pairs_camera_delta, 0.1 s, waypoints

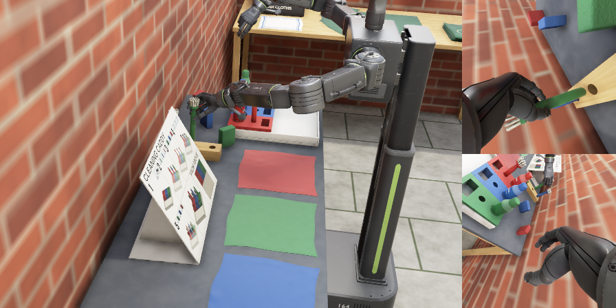R 56 -520 2352, -42 67 61, -46 42 -78, 50, tips 12 8 104, 20 70 106, 6 71 105, -8 34 55, -18 32 50. L -126 -134 1899, -80 60 7, 30 49 -82, 14, tips 15 -25 106, 19 -53 106, 3 -52 105, -10 -72 102, -23 -74 91. Base. Camera 996, 4 -87 -50

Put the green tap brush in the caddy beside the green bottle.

R: position x=+0 y=+0 z=+0 rotation rx=+0.1 ry=+0.1 rz=+0.2 grip=+1 thumb thumb_x=+0 thumb_y=-1 thumb_z=+0 index index_x=+0 index_y=+0 index_z=+0 middle middle_x=+0 middle_y=+1 middle_z=+1 ring ring_x=+0 ring_y=+0 ring_z=+0 little little_x=+0 little_y=+0 little_z=+0 | L: position x=+3 y=-42 z=-21 rotation rx=+0.1 ry=-0.5 rz=-0.2 grip=-14 thumb thumb_x=+0 thumb_y=-11 thumb_z=-3 index index_x=-1 index_y=+6 index_z=-1 middle middle_x=+1 middle_y=+5 middle_z=-1 ring ring_x=+0 ring_y=-1 ring_z=+0 little little_x=+0 little_y=+0 little_z=+1 | base forward=+0 left=+0 turn_left=+0.0
